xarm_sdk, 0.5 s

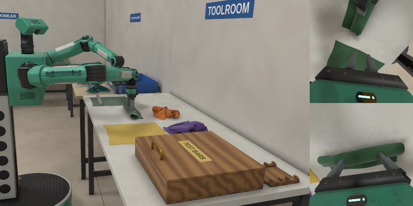R 653 -205 892, 1 0 -100, 5 100 0, 110. L 604 -32 954, 1 0 -100, -96 -27 0, 31. Base. Camera 200 -1978 1378, 32 92 -24, 95 -32 4
right.set_servo_cartesian([653.5, -205.4, 892.2, 179.8, 0.3, 176.9])
right.set_gripper_position(850)
left.set_servo_cartesian([604.1, -32.4, 953.5, -179.7, -0.3, -74.3])
left.set_gripper_position(238)
base.move(0.0, 0.0, 0.0)

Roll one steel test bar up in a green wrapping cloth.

right.set_servo_cartesian([684.7, -207.4, 891.2, 179.7, 0.4, 176.9])
left.set_servo_cartesian([604.2, -32.5, 953.2, -179.8, -0.3, -74.3])
base.move(0.1, -0.1, 0.0)
